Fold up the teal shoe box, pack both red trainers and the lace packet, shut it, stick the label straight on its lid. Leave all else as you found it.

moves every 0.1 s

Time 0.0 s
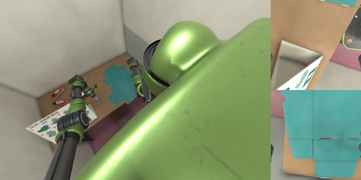C562 R505721401500600500419500558126t500425646i512574647m488574647e512648328 L407700334500600500581500442126t500575645i512426647m488426647e426619268 E446563

R500499498 L501499498
E509499
E533497
E567493
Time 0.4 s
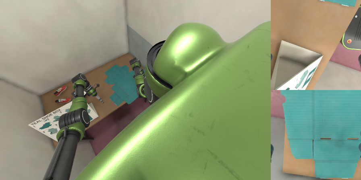C562 R516722400500600500423500563126t500425646i512574647m488574647e517648327 L413701339500600500577500437126t500575645i512426647m488426647e428619273 E449562

E601489
L500498497 E627487
E640486
E637486
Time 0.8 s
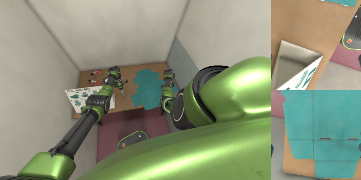C559 R593722370500600500463500593126t500425646i512574647m488574647e559649306 L474701367500600500537500407126t500575645i512426647m488426647e454620302 E478559

E619488
E587491
hold
hold
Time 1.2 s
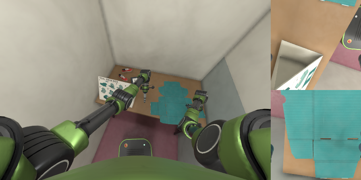C557 R634723328500600500499500600126t500425646i512574647m488574647e579650280 L522702367500600500501500400126t500575645i512426647m488426647e480620313 E499557

hold
hold
hold
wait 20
R495503508503499499500 L499498500506496497500
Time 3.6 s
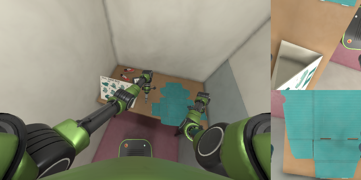C557 R635723326500600500500500600126t500425646i512574647m488574647e580650279 L524702367500600500500500400126t500575645i512426647m488426647e481620313 E500557

R490508517505498499500 L500497501511492494500
R485513525507497498500 L500496501516488492500
R483514528508496498500 L500494501518487491500
R477516537508498500500 L503485511516479493500
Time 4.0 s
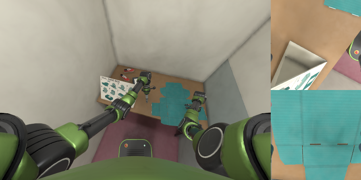C556 R632727333501600507497493600126t500425646i512574647m488574647e579649280 L524701368506599516512515402126t500575645i512426647m488426647e476633303 E500557

R469518550507501502500 L509473527511467495500
R460516561506507505500 L509461542506456497500
R452510568504512507500 L503454551502450498500
R446500568503518508500 L485455549498449498500
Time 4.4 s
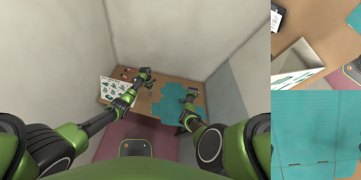C556 R620732352498599512505488599126t500425646i512574647m488574647e580644291 L527690381500597525553521418126t500575645i512426647m488426647e475633305 E500557

R441489564501522509500 L463457542496451496500
R438478559501526509500 L444465531495456495500
R436469554500530509500 L433473521495462494500
R435463550500532510500 L430482514495467494500
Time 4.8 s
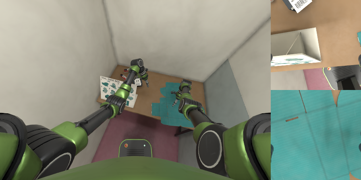C557 R601726371493599514533489594126t500425646i512574647m488574647e580634305 L511679391494598518586514450126t500575645i512426647m488426647e468631309 E500557

R436459548500534510500 L432489511495471494500
R437457546501534511500 L437494511496472494500
R437455545502534511500 L443497511497472494500
R438456543503534511500 L448498512498472494500
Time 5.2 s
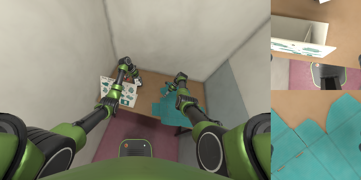C557 R582714386489598519565493576126t500425646i512574647m488574647e575631310 L492677395496599512597506479126t500575645i512426647m488426647e458635308 E500557

R439457540504533511500 L452498513499471495500
R442460538505531510500 L455499513500471496500
R445464536506528509500 L459499514500470496500
R449469534506525507500 L469499512501476497500
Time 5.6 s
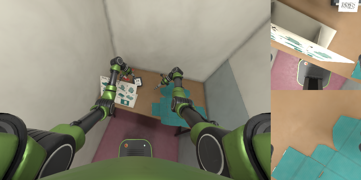C557 R565702399488595527586497551126t500425646i512574647m488574647e569634309 L479677399498599510600501510126t500575645i512426647m488426647e452637307 E500557

R453473533506522506500 L481499508501484498500
R457476531506520505500
R461479529506518504500 L497500500
R465482527506516503500
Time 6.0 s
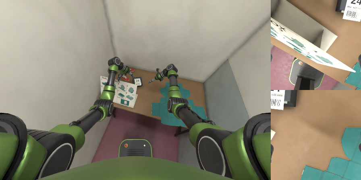C557 R552695409490593535595499531126t500425646i512574647m488574647e563635309 L476677401498599510598500520126t500575645i512426647m488426647e450637307 E500557

R468485525505514503500
R475488519504511502500
R484492511
hold
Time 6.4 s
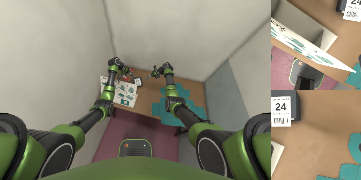C557 R545692415492592539598500520126t500425646i512574647m488574647e559634310 L476677401498599511598500520126t500575645i512426647m488426647e450638307 E500557

hold
hold
R500499499
hold
hold
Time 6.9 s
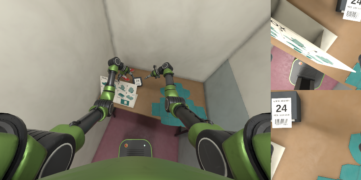C557 R544692416492592539598500519126t500425646i512574647m488574647e559634310 L475677401498599511598500520126t500575645i512426647m488426647e450638307 E500557

L499498498
hold
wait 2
L500499498
B499497498
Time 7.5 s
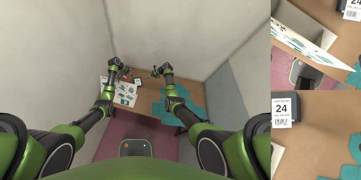C557 R544692416492592540598500519126t500425646i512574647m488574647e559634311 L475677401498599511598500520126t500575645i512426647m488426647e450638306 E500557

B498489493
B496478487
B494467480
B491457474
